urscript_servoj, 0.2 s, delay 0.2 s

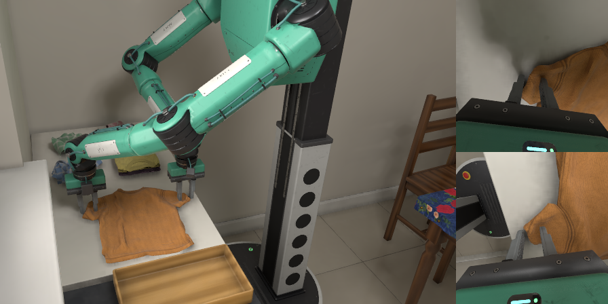R joints 50 15 -113 101 42 -71 13, 303 4 796, 0 1 -100, 100 1 0, 29. L joints 55 2 -93 50 64 -65 -36, 608 -18 796, -1 0 -100, -100 0 1, 29. Torso joints 838. Base. Camera 679 1141 1633, -36 -80 -49, -92 38 7
servoj([0.8680, 0.2631, -1.9749, 1.7647, 0.7279, -1.2336, 0.2201]) # right
rq_move(187) # right
servoj([0.9589, 0.0313, -1.6182, 0.8657, 1.1180, -1.1428, -0.6214]) # left
rq_move(189) # left
set_torso([0.838])
set_base([0.000, 0.000, 0.0000])

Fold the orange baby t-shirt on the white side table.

servoj([0.8671, 0.2630, -1.9745, 1.7574, 0.7311, -1.2279, 0.2144]) # right
rq_move(203) # right
servoj([0.9556, 0.0267, -1.6168, 0.8517, 1.1214, -1.1399, -0.6315]) # left
rq_move(215) # left
set_base([0.000, 0.000, -0.0003])
